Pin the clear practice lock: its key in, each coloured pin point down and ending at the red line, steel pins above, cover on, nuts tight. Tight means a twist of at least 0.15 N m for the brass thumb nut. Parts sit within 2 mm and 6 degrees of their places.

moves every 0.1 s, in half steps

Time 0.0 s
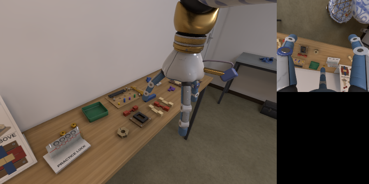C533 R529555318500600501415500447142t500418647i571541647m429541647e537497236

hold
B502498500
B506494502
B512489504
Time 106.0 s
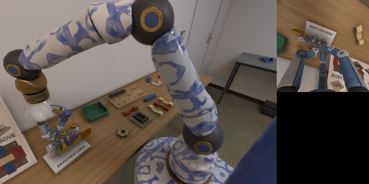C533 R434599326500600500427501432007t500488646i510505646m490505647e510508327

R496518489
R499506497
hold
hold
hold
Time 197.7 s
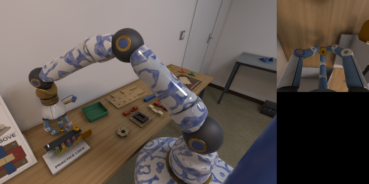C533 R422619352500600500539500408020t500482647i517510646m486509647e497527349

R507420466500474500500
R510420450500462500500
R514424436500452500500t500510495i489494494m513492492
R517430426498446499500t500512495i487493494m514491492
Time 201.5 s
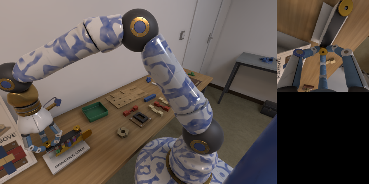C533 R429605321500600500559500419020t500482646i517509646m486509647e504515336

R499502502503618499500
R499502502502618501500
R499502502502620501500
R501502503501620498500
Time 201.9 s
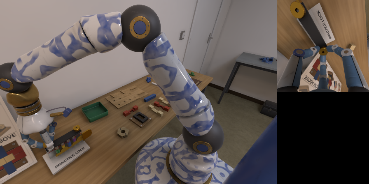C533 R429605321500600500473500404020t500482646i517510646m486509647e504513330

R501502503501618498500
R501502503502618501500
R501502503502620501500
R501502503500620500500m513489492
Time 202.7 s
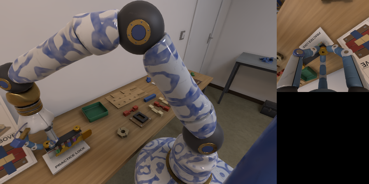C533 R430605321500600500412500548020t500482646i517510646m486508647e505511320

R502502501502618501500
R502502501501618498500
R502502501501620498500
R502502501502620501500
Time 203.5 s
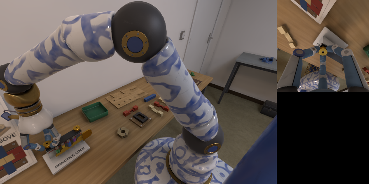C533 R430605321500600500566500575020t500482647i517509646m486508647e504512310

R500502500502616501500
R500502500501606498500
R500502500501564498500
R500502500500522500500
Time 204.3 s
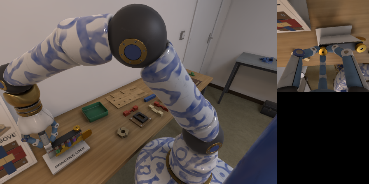C533 R430605321500600499597500525020t500482647i517510646m485508647e504513305

R501500503501482498500i501500500m499500500
R499500502501464498500t500499500i501501500m499501500
R499498502500440500500t500499500i502501500m499501500
R500496500499416502500t500498500i503501500m499502500
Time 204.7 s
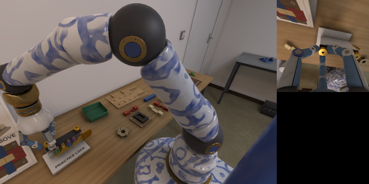C533 R430605321500600500586500550025t500480647i518511646m483509647e504513307

R501496503497398501500t500495499i505503500m495504499
R499498502498388499500i503502500
R499498502500384500500i501501501
R500498500500382500500m499501500
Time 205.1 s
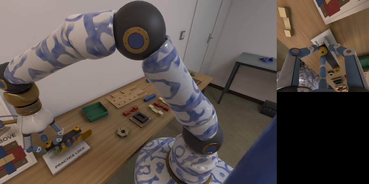C533 R430604321500600500510500599035t500475646i522513647m478512646e504512312

R500498500498384499500e501498516
R500500500498384499500
R500500500498382499500
R500500500497382501500
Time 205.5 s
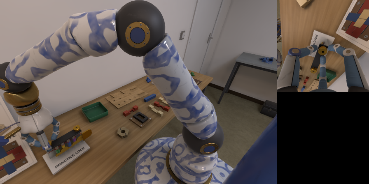C533 R429604321500600500429500570034t500475646i521513647m478513646e504511317

R500500500497384501500
R500500500498382499500
R500500500498382499500
R500500500498384499500
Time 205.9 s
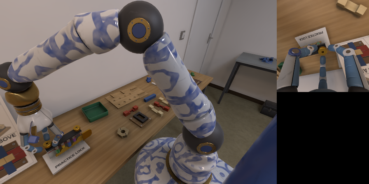C533 R429604321500600500401500488034t500475646i521513647m478513646e505511322

R502498501500384500500
R502498501500382500500
R500500500498382499500
R500500500498382499500
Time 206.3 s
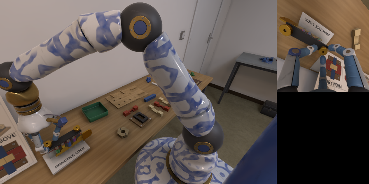C533 R429604321500600500448500415034t500475646i521513647m478513646e505512327

R501500498497382501500
R501500498497384501500
R500500500500384500500
R500500500500384500500
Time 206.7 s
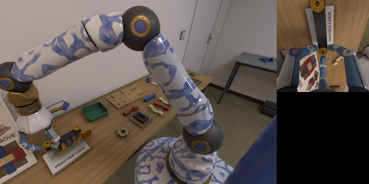C533 R429604321500600500534500406034t500475646i521513647m478513646e505513333

R500500500498382499500
R500500500497386501500e499506522
R502502501499408502500
R502500501500434500500
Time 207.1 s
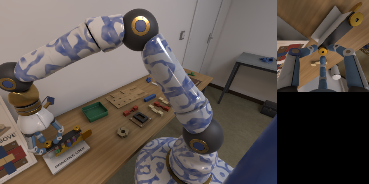C533 R430605321500600500590500456034t500475646i521513647m478513646e505515338

R499500502500464500500
hold
hold
hold
Rt500502500i497498499m502499500
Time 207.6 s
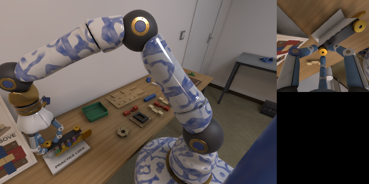C533 R429605321500600500594500465034t500475646i521513647m478513646e504515339

R500498500500502500500t500504500i495497499m504498500
Ri495497500m504498500
R500500500500504500500t500504500m504498500
R502500501500510500500t500504500i496498500m504497500
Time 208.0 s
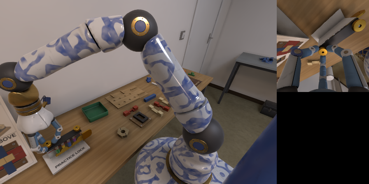C533 R429605321500600500593500462024t500480646i517510647m482510647e504515339

R501500498500520500500t500504501i500499500m504497500
R500500500500540500500t500499500i499499499m501499499
R500500500500562500500t500503498i492497497m506496497
R500500500501588498500t500508496i486494494m511493494
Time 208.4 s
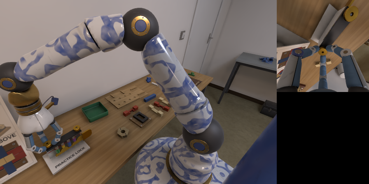C533 R430605321500600500572500431022t500480646i516509647m484510646e505514337

R500500500501608498500t500510495i485493492m513491493
R500500500502616501500t500511495i484492492m514491492
R500500500502618501500
R500500500503618499500
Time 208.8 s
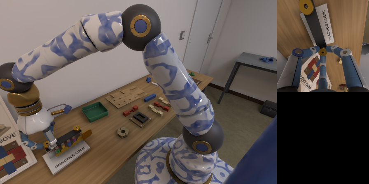C533 R430605321500600500492500400020t500482646i515508646m484509646e505513331

R499498502501616498500
R499498502500616500500
R499500502502618501500
R502500501503618499500
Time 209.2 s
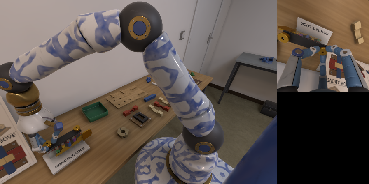C533 R429605321500600500418500443020t500482646i516508646m484509646e505512326

R502500501503618499500
R501500503502618501500
R501498503502616501500
R501498503500618500500
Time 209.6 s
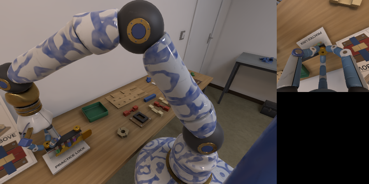C533 R429605321500600500404500529020t500482646i516508646m485509646e505511321

R502500501500618500500
R502500501503618499500
R500500500503616499500
R502498501500616500500
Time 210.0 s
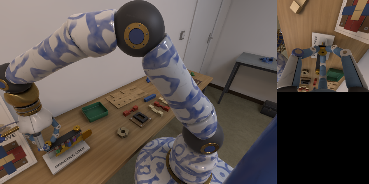C533 R429605321500600500463500593020t500481646i515508646m484509646e504511316

R502498501500618500500
R502500501503618499500
R502500501503618499500
R500498500502618501500
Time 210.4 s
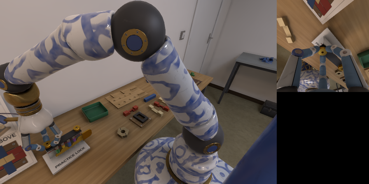C533 R429605321500600500550500587020t500481646i515508646m484509646e504512311

R500498500502616501500
R500500500500612500500
R500500500500598500500
R500498500503560499500
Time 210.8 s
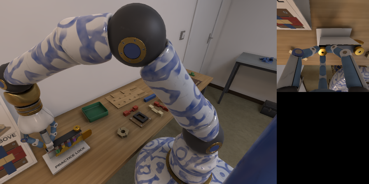C533 R430605321500600500596500527020t500481646i515508646m484509646e503513306

hold
R500498500500504500500
hold
hold
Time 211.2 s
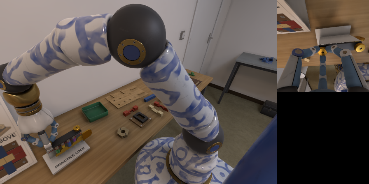C533 R430605321500600500597500523020t500481646i515508646m484509646e503513305

R500498500500496500500t500508497i489495495m511494495
R500498500500490500500t500503499i496498498m504498498
R500500500500480500500t500499500i501500500m499500500
R500500500500466500500t500499500i501500500m499501500
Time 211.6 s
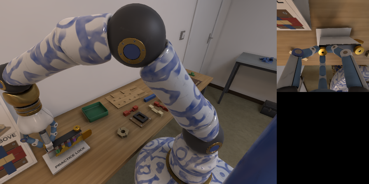C533 R429605321500600500594500534023t500480646i516510647m482509646e503513306

R500498500498440499500t500498500i502500500m499501500
R500498500498416499500t500498500i502501500m499502500
R501498503497398501500t500496500i503501500m498502500
R502500501497388501500t500498500
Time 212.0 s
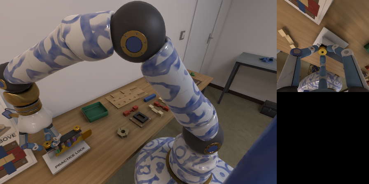C533 R429604321500600500552500585029t500477646i519511647m481511647e504512310

R500500500500384500500i503502500m498501500
R500500500500384500500t500499500m498501500e501498516
R500498500498384499500i502501500
R500498500498382499500
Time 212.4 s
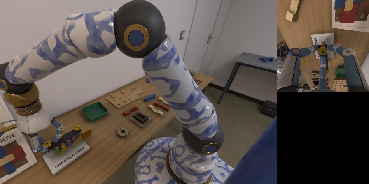C533 R429604321500600500467500594033t500476646i521512647m479512647e504511314

R500500500497382501500
R500500500497382501500
R500500500498382499500
R500500500498384499500
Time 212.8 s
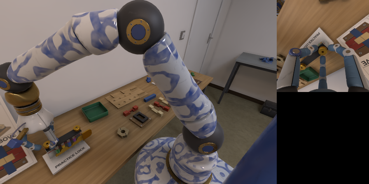C533 R429605321500600500405500532033t500476646i522512647m478512647e504511319

R500500500498384499500
R502498501500382500500
R500500500500382500500
R500500500498382499500
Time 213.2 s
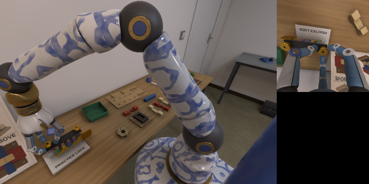C533 R429605321500600500416500446033t500476646i522512647m478512647e505512325

R500500500498384499500
R500500500497384501500
R501500498497382501500
R502500501500382500500
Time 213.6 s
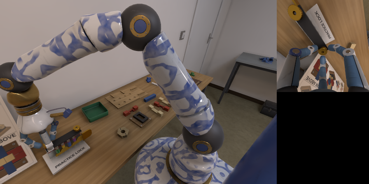C533 R429605321500600500490500401033t500476646i522512647m478512647e505513331

R502498501500382500500e501506518
R500498500498382499500
R500500500498384499500
R500502500497388501500
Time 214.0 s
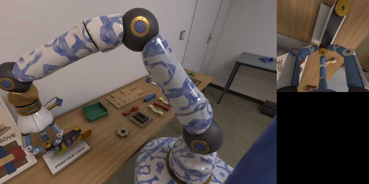C533 R429605321500600500571500430033t500476646i522512647m478512647e504514336

R501502498499408502500
R500500500500432500500
R500498500500464500500
hold
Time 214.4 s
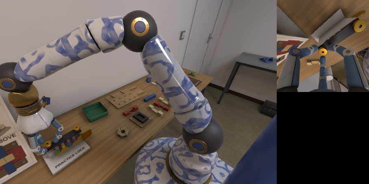C533 R429605321500600500594500465033t500476646i522512647m478512647e504516339

hold
Rt500502501i497498500m503499500
Rt500504501i495497500m504498500
R500500500500502500500t500505500i495497500m504498500
R500500500500506500500t500506500i495497500m504497500
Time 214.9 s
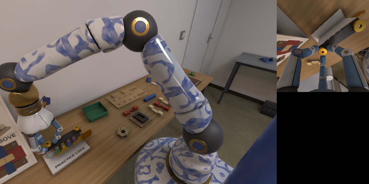C533 R430605321500600500593500464026t500479647i518510647m482511647e504516339

R500500500500510500500t500506500i494497500m504497500
R500500500500518500500t500501500i498499499m501500500
R502500501500540500500t500505497i492496496m506496497
R502500501500562500500t500510494i486492492m512493493
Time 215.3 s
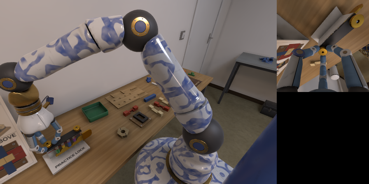C533 R430605321500600500586500448023t500481647i517509647m483511647e505515338

R501500498500588500500t500513494i483491491m516490491
R500500500501608498500i484492491m515490491
R500498500503616499500i483493491m514490492
R500498500503616499500
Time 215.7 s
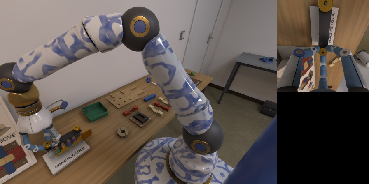C533 R430605321500600500526500403020t500482646i516508647m485510646e505514333

R500500500502618501500i483494491m513489492
R500500500502618501500
R500498500500616500500
R499498502500618500500
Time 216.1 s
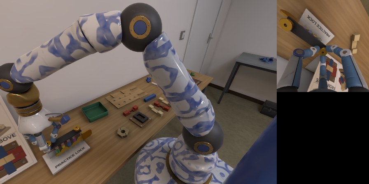C533 R430605321500600500441500419020t500482647i516508647m484510646e505512327

R499500502503618499500
R499500502503618499500
R501498503502618501500
R501498503502616501500
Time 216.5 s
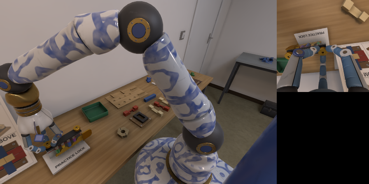C533 R429605321500600500400500496020t500482647i516508647m484510646e505512322

R501500503500618500500
R501500503500618500500
R502498501503618499500
R502498501503618499500
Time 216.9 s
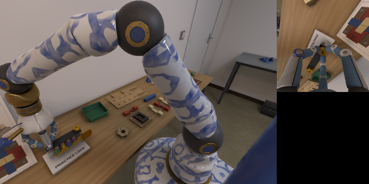C533 R429605321500600500435500576020t500482647i516508646m484510646e504512317

R502500501502618501500
R501500503502616501500
R502498501502616501500t500512494i484494492m512489493
R502498501502618501500
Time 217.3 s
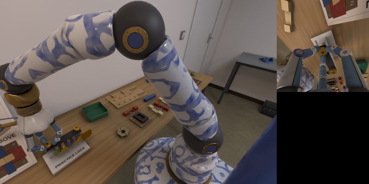C533 R429605321500600500518500598020t500482647i515508646m484509646e504512312

R502498501500618500500
R502498501501616498500
R500498500503612499500e495506469
R500498500502600501500
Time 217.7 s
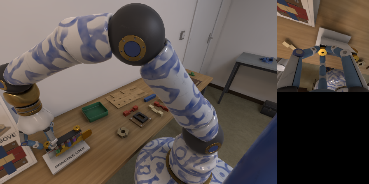C533 R429605321500600500588500548020t500482646i515509646m483509646e503513306

R500498500500560500500
R500498500500520500500m514490492
Rt500510495i488494494m512492493
Rt500508497i490495496m510493495
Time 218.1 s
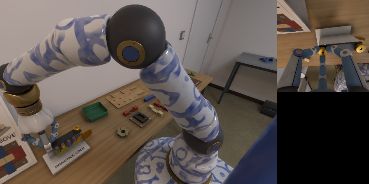C533 R429605321500600500597500523020t500482646i515509646m483509646e503513305

Rt500506497i492496497m508495496
R500498500500496500500t500502499i497499499m503498499
R500500500500492500500t500499500i500500499m499500500
R500500500500480500500t500499500i501500499m499500500
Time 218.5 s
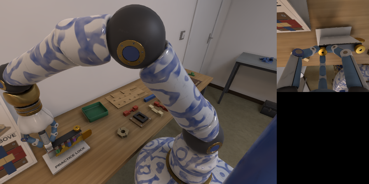C533 R429605321500600500596500528024t500480647i516510647m482510647e503513305

R502500501500466500500t500498500i501501500m499500500
R502498501500440500500t500498500i501501500m498501500
R500498500500416500500t500496500i505503500m497502500
R500498500498398499500t500496500m497502500
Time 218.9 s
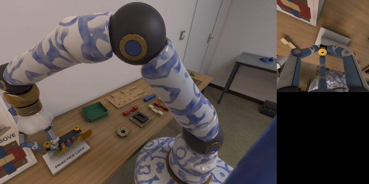C533 R429605321500600500569500572030t500477647i519512647m479511647e504512308

R500498500498388499500i503501500
R500500500497384501500t500499500m500501500
R500500500497382501500i501500500m500501500
R500500500498382499500
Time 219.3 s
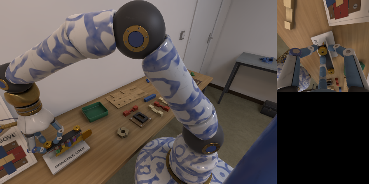C533 R429605321500600500488500599034t500475647i521513647m478512647e504511313

R500498500500382500500
R502500501500384500500
R502500501498384499500
R500500500498382499500
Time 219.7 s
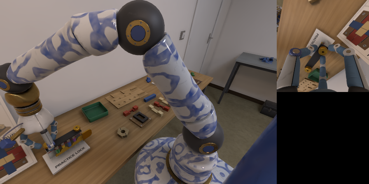C533 R429605321500600500415500552034t500475647i522513647m478512647e504511318

R500498500498382499500
R500498500498384499500
R500500500498384499500e501502518
R500500500497384501500
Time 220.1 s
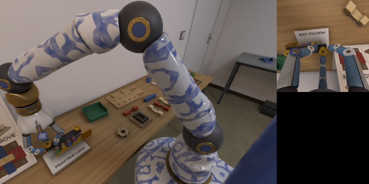C533 R429605321500600500406500466034t500475647i522513647m478512647e505512323

R500500500497382501500
R502500501498382499500
R500500500500382500500
R500500500500384500500
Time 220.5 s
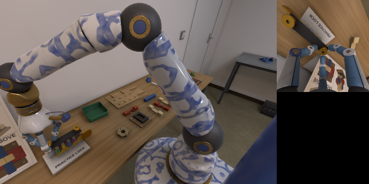C533 R429605321500600500468500405034t500475647i522513647m478512647e505512329

R500500500498382499500
R501498498497382501500
R501500498497382501500
R500500500500384500500
